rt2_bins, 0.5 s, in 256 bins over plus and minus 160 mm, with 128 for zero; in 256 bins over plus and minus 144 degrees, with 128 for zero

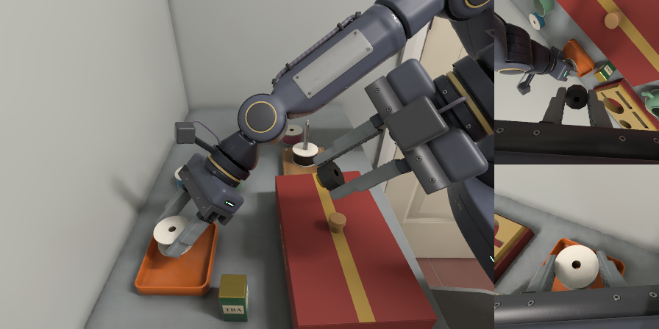R 702 114 68, 64 43 -64, 56 -83 0, 55. L 475 140 210, 74 -11 -66, -42 69 -59, 30. Base. Camera 528 408 415, 13 -80 -58, -99 -11 -6

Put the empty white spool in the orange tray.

0 127 127 106 128 128 128 133 128 128 128 128 128 128 255 128 128 128
